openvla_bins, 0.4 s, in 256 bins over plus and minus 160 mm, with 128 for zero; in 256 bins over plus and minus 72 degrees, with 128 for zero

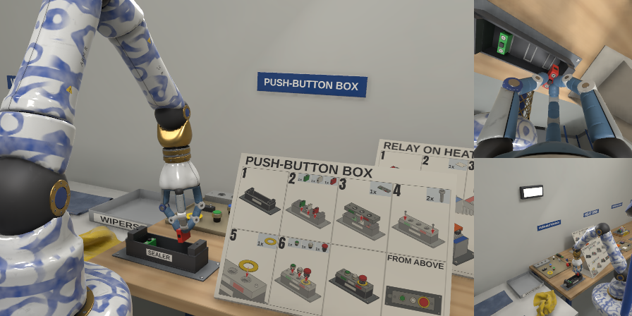R -117 151 962, 8 98 18, 90 1 -45, 7, tips 0 -17 147, 7 5 144, -6 5 145. Base. Camera 468, 3 -97 -23

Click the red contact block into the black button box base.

126 154 135 125 128 127 0 128 128 128 128 128 128 128 128 128 128 128 128
